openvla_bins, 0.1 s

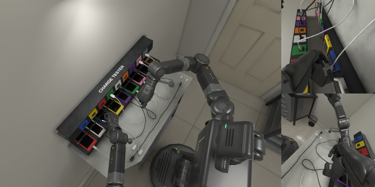R 39 55 977, 2 48 88, -55 74 -39, 11, tips 17 28 107, 17 65 108, 6 43 74, -10 41 66, -22 40 59. L -211 163 1013, -73 11 67, -28 85 -45, 12, tips 17 -28 106, 17 -66 108, 6 -43 74, -10 -40 66, -21 -39 60. Base. Camera 1049, -1 -48 -88

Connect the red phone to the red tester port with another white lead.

128 128 128 128 128 128 29 128 128 128 128 128 128 128 128 128 128 128 128 128 128 128 129 127 129 128 128 128 32 128 128 128 128 128 128 128 128 128 128 128 128 128 128 128 128 128 128
